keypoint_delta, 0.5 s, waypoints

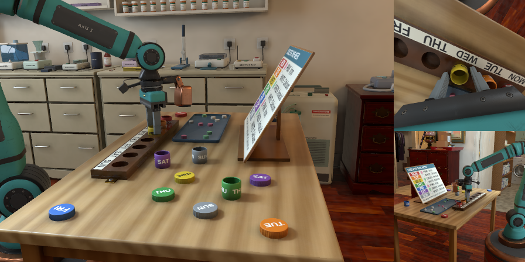R -144 291 1118, 0 100 0, -44 0 90, 50. Camera 1091, -1 26 96, 100 3 0

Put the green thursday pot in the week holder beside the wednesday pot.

R522446454502499494497499505
